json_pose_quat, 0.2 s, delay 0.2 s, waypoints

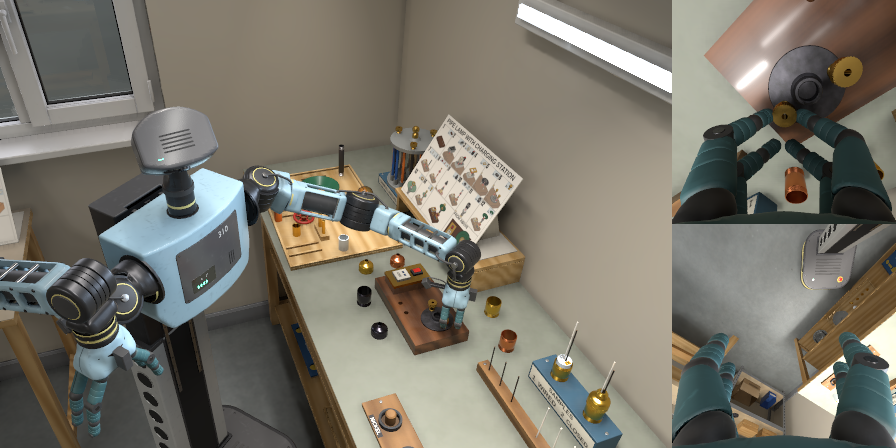R 271 -389 425, 0 0 -100, 0 100 0, 112, tips 19 -66 131, 19 66 131, -19 66 131, -19 -66 131. L 581 370 73, 0 0 -100, -20 98 0, 20, tips 19 19 131, 19 -17 131, -19 -11 129, -19 9 128. Base. Camera 854 -699 1175, -41 69 -59, 86 51 0
{"right": {"position": [0.271, -0.389, 0.425], "rotation": [0.001, 0.000, -1.000, 0.000], "gripper": 0.112, "thumb": [0.019, -0.066, 0.131], "index": [0.019, 0.066, 0.131], "middle": [-0.019, 0.066, 0.131], "ring": [-0.019, -0.066, 0.131]}, "left": {"position": [0.581, 0.370, 0.073], "rotation": [0.000, 0.100, -0.995, 0.001], "gripper": 0.020, "thumb": [0.019, 0.019, 0.131], "index": [0.019, -0.017, 0.131], "middle": [-0.019, -0.011, 0.129], "ring": [-0.019, 0.009, 0.128]}, "base": [0.000, 0.000, 0.000]}

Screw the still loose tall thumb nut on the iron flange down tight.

{"left": {"position": [0.580, 0.358, 0.073], "rotation": [0.001, -0.216, -0.976, 0.001], "gripper": 0.005, "thumb": [0.019, 0.002, 0.125], "index": [0.019, 0.005, 0.121], "middle": [-0.019, 0.003, 0.122], "ring": [-0.019, -0.005, 0.122]}}
